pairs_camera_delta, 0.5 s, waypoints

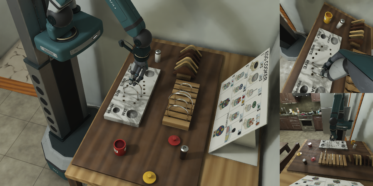R -33 -49 1330, -43 85 29, 50 -4 86, 0, tips 16 40 124, 21 52 125, 4 53 125. Base. Camera 1066, 0 -68 -73

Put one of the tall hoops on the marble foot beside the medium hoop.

position x=+0 y=+0 z=+1 rotation rx=+0.0 ry=+0.1 rz=-0.1 grip=+15 thumb thumb_x=+0 thumb_y=-9 thumb_z=+1 index index_x=+1 index_y=+11 index_z=+0 middle middle_x=+0 middle_y=+9 middle_z=+0 | base forward=+0 left=+0 turn_left=+0.0
